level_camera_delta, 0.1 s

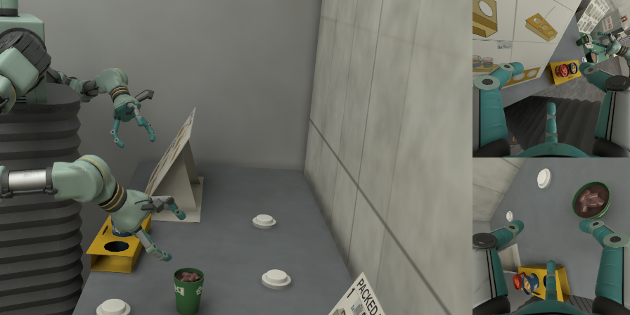R -127 536 1142, 61 67 42, -57 74 -37, 98, tips 0 -57 147, 50 29 147, -49 28 147. L -276 454 1682, 46 57 -68, 21 -81 -55, 98, tips 0 57 147, 49 -28 147, -49 -28 147. Base. Camera 683, 2 29 96, 100 -6 0

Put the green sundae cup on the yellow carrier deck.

R531507449499516500501t500500500i499499500m499501500 L500500500500500500501t500500500i500500500m500500500 B500500500
